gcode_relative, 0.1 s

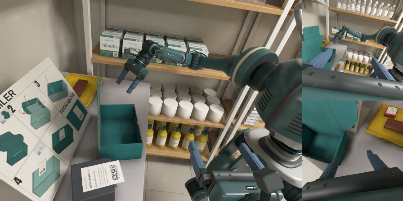R 504 -455 131, 59 17 -78, 28 -96 0, 79. L 449 73 291, -29 -95 -7, -96 29 -4, 110. Base. Camera 725 249 590, -38 -72 -58, -92 38 13

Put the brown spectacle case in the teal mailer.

T1 G91 G1 X-8.5 Y-10.9 Z1.6 A0.0 B-0.1 C3.7 S79.3
